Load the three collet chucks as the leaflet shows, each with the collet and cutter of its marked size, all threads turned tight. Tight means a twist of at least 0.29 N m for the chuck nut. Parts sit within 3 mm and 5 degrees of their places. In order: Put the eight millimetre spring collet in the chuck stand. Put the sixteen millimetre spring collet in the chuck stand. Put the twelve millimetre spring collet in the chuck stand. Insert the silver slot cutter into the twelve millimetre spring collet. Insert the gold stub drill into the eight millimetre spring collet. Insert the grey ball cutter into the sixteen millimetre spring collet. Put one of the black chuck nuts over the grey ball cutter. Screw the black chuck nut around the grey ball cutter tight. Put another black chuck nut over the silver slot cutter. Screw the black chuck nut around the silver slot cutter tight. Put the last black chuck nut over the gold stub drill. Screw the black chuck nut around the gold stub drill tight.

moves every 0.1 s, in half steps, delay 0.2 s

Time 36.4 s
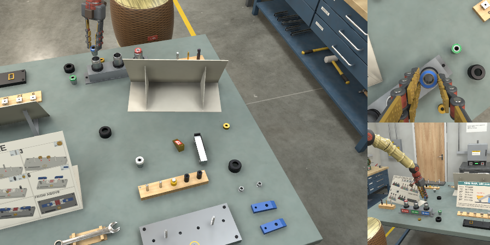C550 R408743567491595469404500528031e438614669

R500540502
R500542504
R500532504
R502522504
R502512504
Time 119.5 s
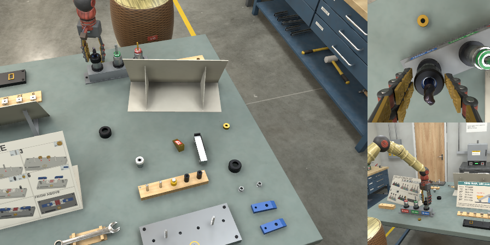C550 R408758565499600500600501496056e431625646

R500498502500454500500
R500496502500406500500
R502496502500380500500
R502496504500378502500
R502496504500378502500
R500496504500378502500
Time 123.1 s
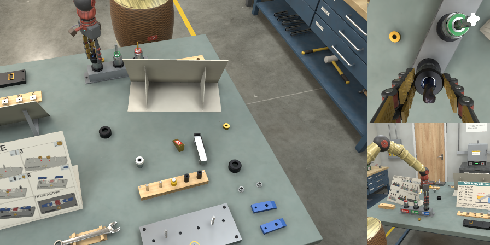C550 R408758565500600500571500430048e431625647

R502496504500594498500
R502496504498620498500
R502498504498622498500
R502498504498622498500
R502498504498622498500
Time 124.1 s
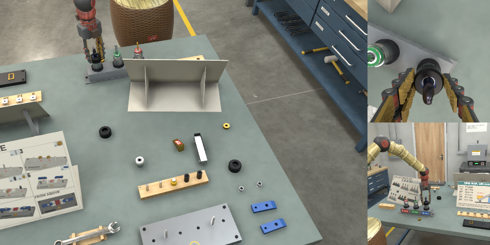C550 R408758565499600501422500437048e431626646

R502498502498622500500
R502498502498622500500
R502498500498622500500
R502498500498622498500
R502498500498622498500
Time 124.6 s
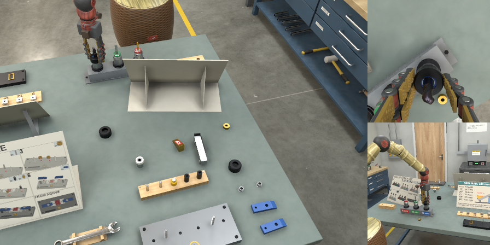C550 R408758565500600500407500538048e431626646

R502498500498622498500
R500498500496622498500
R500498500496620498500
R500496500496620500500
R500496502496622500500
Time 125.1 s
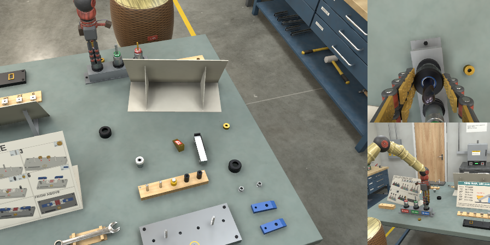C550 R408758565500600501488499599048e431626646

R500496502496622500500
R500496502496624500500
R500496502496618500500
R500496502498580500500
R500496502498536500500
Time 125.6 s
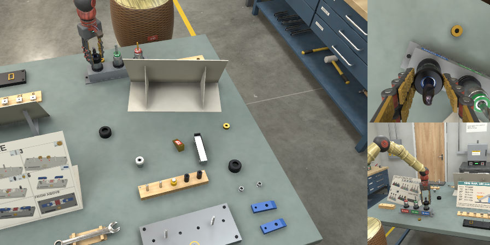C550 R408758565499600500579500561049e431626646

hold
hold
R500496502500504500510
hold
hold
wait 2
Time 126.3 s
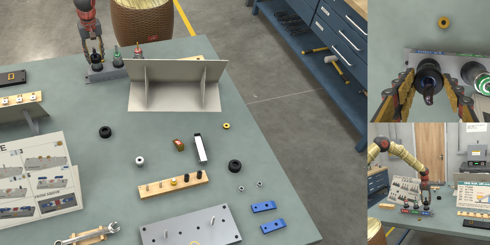C550 R408758565500600500591500541049e431626646

hold
hold
hold
hold
hold
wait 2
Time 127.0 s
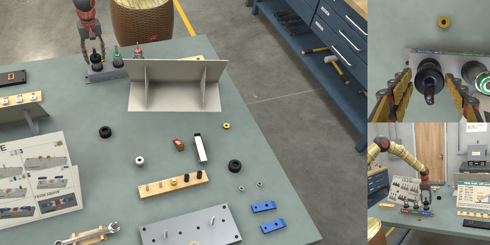C550 R408758565500600500592500540059e431626646

R500484504
R500466504
R500434504
R500410502500498500513
R494400484498486500500
R486408463496472500500
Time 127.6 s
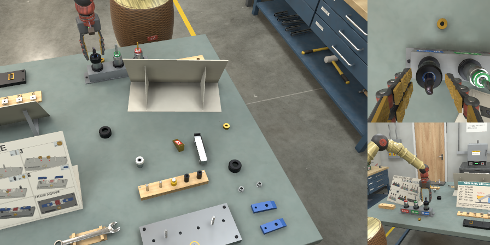C550 R408750565500600499592500540059e432623649

R479446430494450503500
R474482404494434503500
R479510396492424503500
R486514401490420505500
R495516412489420507500
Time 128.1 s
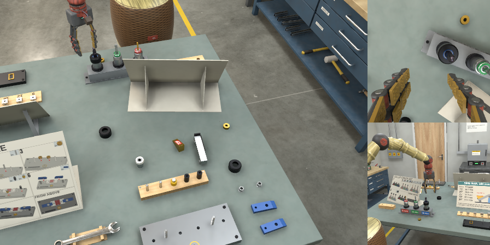C550 R403736549500600495571503571071e431623647

R504516417489420507500
R508520421489420507500
R510522421487420509500
R512526422487422511500
R516526426487422511500
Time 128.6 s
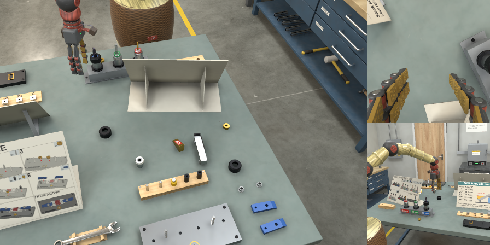C550 R403741526501599488508512599072e428635632

R521526429487422511500
R525526431487422513500
R529528431488422515500
R531528432488422515500
R535530432486422516500
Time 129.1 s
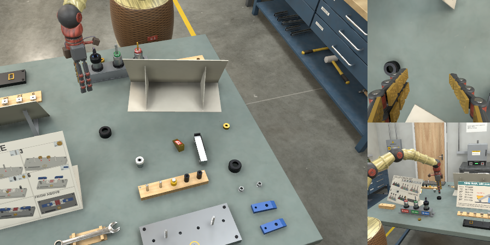C550 R407748507503598480443518580072e428646621

R539532434486422516500
R546536435486424518500
R550540435486426518500
R552542440486430518500
R549544449488438515500
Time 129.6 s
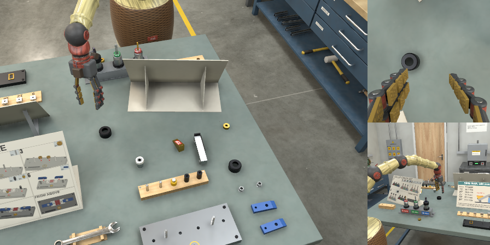C550 R417757490506596473404512525072e430661610

R540540460487450513500
R534540474491462511500
R521530488493476507500
R510518497494486503500
R502506502
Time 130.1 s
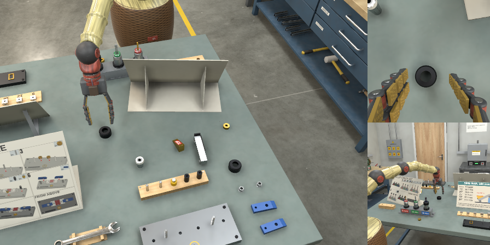C550 R427768478508595468402501478072e434676603

hold
R502498504500500500500
hold
hold
R503502506500500500490
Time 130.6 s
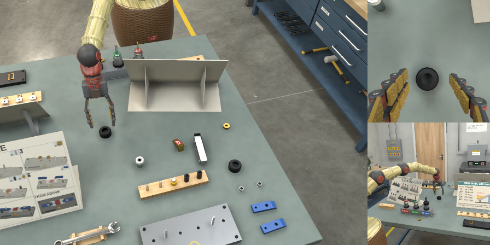C550 R428770478509594467403500474072e434678602

R505512508
R505528508
R505538506
R505538506
R505530506
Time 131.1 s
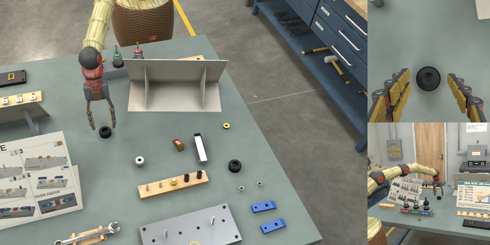C550 R428775478509594467403500474063e435679602

R502518504
R500510504
R500502504
hold
R502494504498500500475
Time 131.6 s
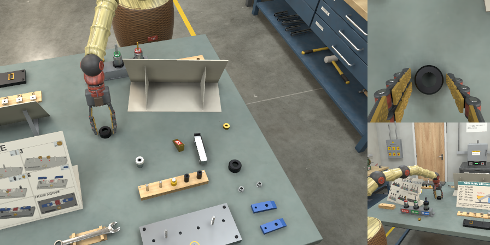C550 R429782478509594467403500474062e435683601

hold
hold
hold
hold
hold
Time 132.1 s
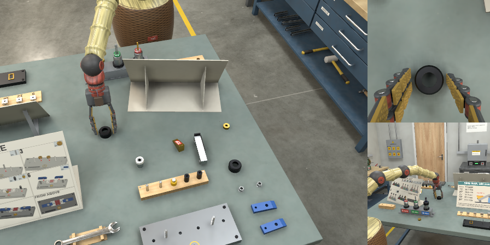C550 R429782478509594467403500474061e435683601

hold
hold
hold
hold
hold
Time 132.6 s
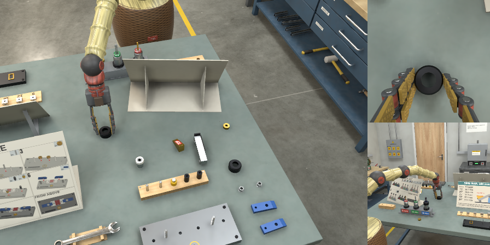C550 R429782478509594467403500474048e435683601

hold
hold
hold
R501496506
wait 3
R502482504
R502466504
R502448504
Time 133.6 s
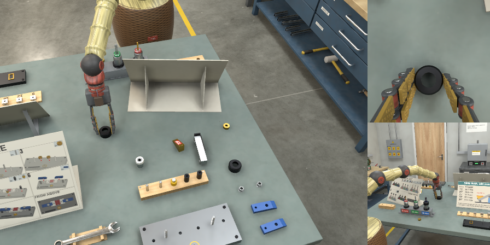C550 R429782478509594467403500474048e435682601

R501446506
R500460504
R500482504
hold
hold
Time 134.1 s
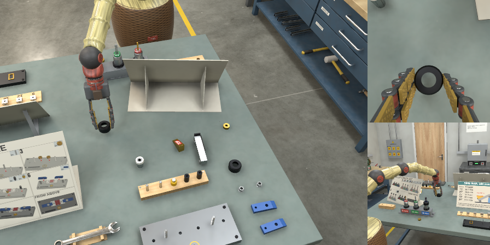C550 R429773479509594467403500474048e435677603

hold
R501480506
R499462510500502502500
R490436523500506502500
R480418542500510500500
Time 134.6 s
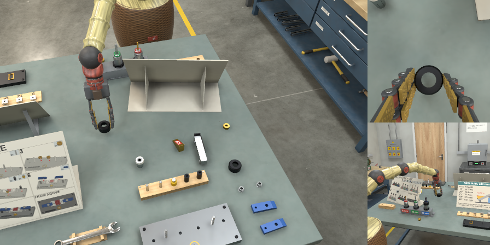C550 R429773479509594467403500474048e435677603

R471412565500512500500
R464416582502514500500
R465428594502516500500
R468436602502516500500
R475444607504516500500
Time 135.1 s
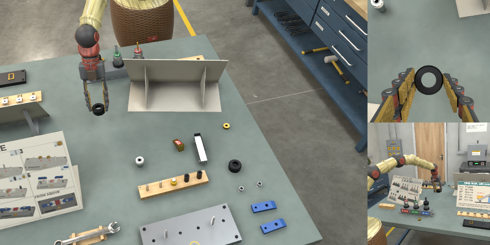C550 R423755490505594465402499483048e434656614

R479448611504518500500
R488452614504518500500
R494456617502516500500
R502460618502514500500
R508464620502514500500
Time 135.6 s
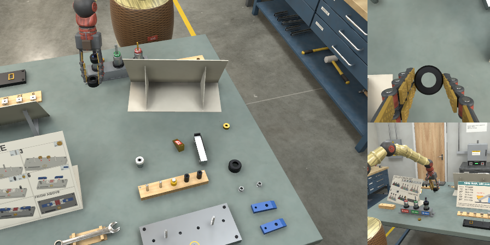C550 R416741516501594465400500498048e435633635

R516466617502514500500
R522472618502512500500
R532476617502510500500
R538482615502508500500
R545488604
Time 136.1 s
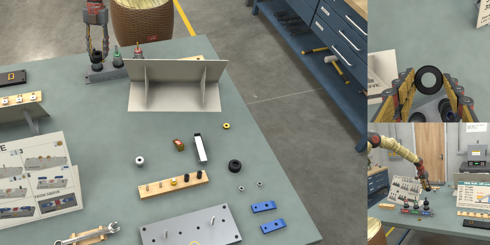C550 R419733545497593465400500510048e439617660

R546498594
R542508574
R534516555
R524520534
R512518517
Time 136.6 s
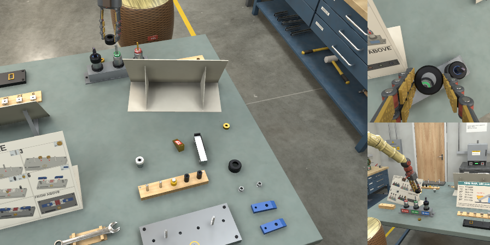C550 R429732570495593465401500513048e445610681

hold
R500502504
hold
hold
hold
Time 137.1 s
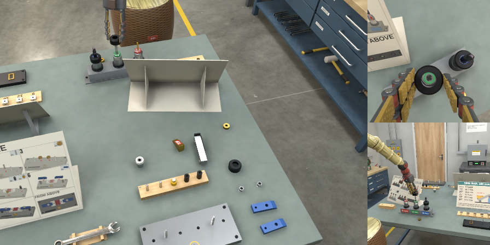C550 R432736574495594466401500513048e446610683

hold
R500498500
hold
hold
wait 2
R498506504
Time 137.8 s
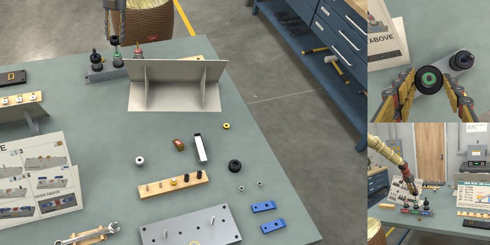C550 R432736574495594466401500513048e446610682

R498518502
R498536502
R500546502
R500548502
R500544504
R500538504
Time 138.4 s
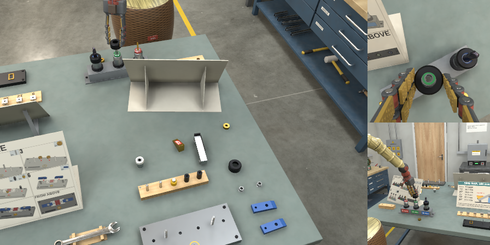C550 R432743574495594466401500513048e445612678

R500530504
R500524502
R500518502
R500512502
R500504502
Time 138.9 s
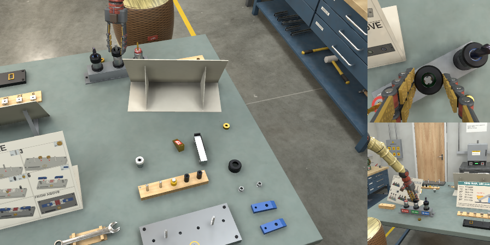C550 R432753574495594466401500513048e445615672

hold
hold
R500500502500500502516
hold
hold
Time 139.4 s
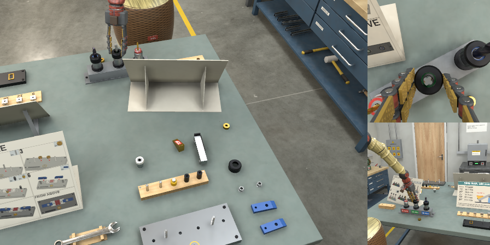C550 R432755574495594466401500513048e444616671

hold
hold
hold
hold
hold
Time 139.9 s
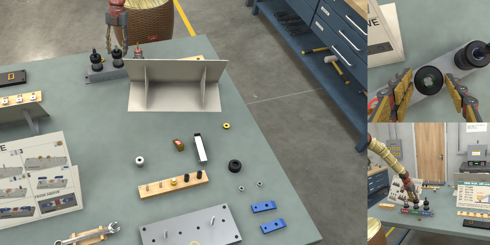C550 R432756574495594466401499513061e445616671

hold
hold
R500496504500492502500
R500494504503482506500
R498494504505464512500
R500492500510448517500
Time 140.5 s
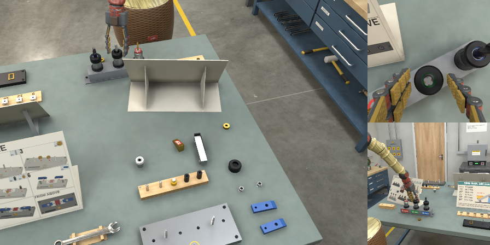C550 R432756574495594466400498510065e445616671

R500494502512434521500
R500492500512428521500
R500494502512426521500
R500492500512426519500
R500496500512426519500
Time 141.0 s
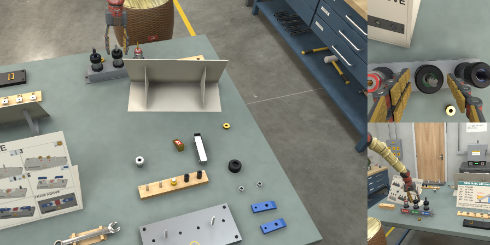C550 R432755574496596472407486465065e444616669

R498496498512424517500
R500498500512424517500
R500498500512424515500
R500498500511424513500
R500498500511424511500
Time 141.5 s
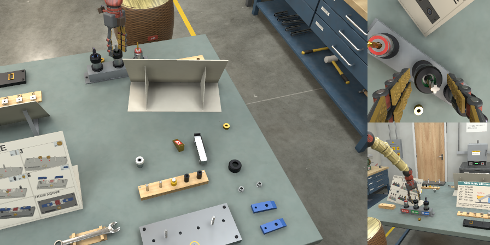C550 R431754574497598480452481415065e444616665

R500500502511424511500
R500500500509424511500
R500500500509422509500
R502502502511422507500
R500500502511422505500
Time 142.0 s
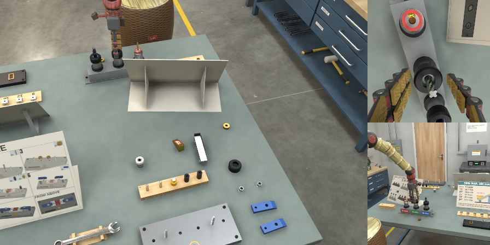C550 R431755573498599488517488402065e443618661

R500502502511424505500
R500500502508428503500
R502500502508436501500
R502500504506448499500
R500500504504458500500
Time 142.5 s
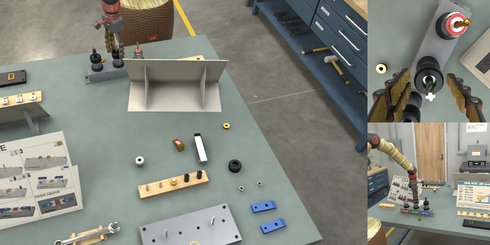C550 R431756573499600496575498434064e442620656

R500498502502472500500
R500498502502482500472
hold
hold
hold
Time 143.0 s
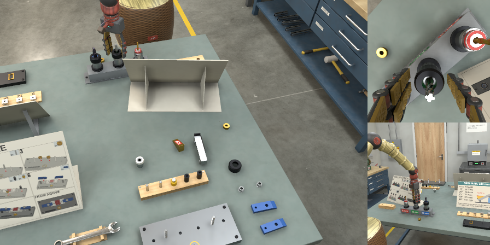C550 R431756573500600500593500463065e442621654

hold
hold
hold
hold
hold
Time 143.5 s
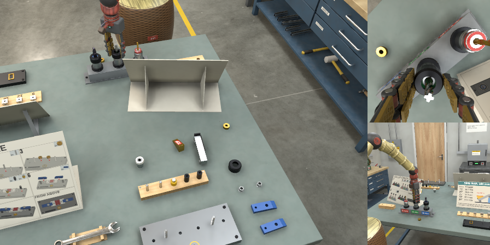C550 R431756572500600500593500463049e442621654

R500496504500500502500
hold
hold
R498496504500546502500
R498498504500592500500
R498498504500618500500
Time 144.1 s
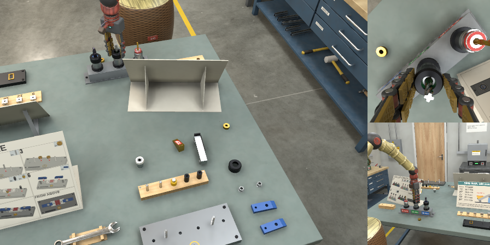C550 R431756572500600500592500462048e442621654

R498498504500618500500
R498498504500620500500
R498498504500620500500
R500498504500620500500
R500498504500620498500
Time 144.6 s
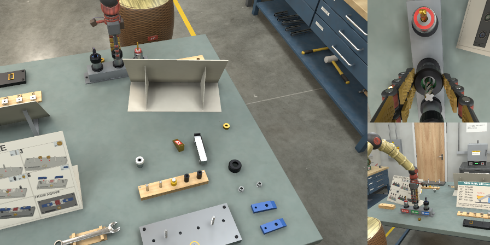C550 R431757573500600500518500402048e442621654

R500498504500620498500
R500496504500620498500
R500496504500618500500
R500496504500618500500
R500496504500618498500
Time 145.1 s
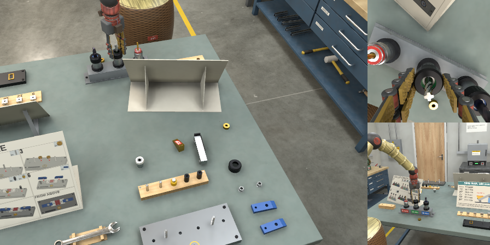C550 R431757573500600500424500435048e442621654

R500496504500620498500
R500496502498618498500
R500496502498618498500
R500496502498618498500
R500496502498620498500
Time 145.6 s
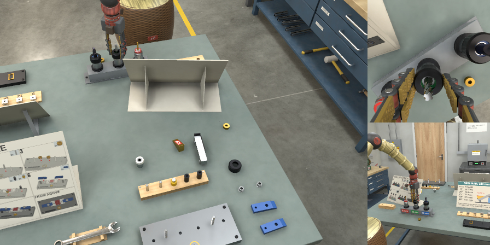C550 R431757573499600500405499532048e442621654

R500496502498620498500
R500496502498618498500
R498496502498618500500
R498496502498618500500
R498496502498618500500
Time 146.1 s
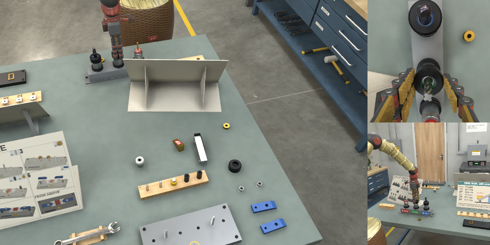C550 R432757573500600501480499598048e442621653

R498496502498618500500
R498496502498620500500
R498496502498620500500
R498496502498618502500
R498496502498610502510
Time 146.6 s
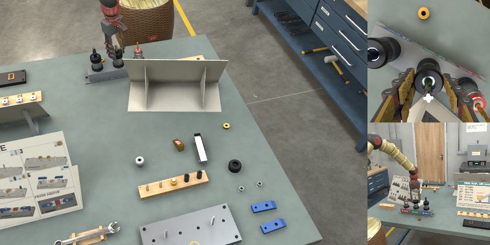C550 R432757573501600501581499559048e442621653

R498496504500572502509
R498496504500530502500
hold
hold
hold
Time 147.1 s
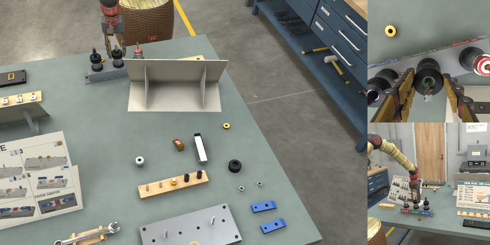C550 R431757573501600500600499509049e442621653

hold
hold
hold
R502496502500454500500
R500496502500406500500
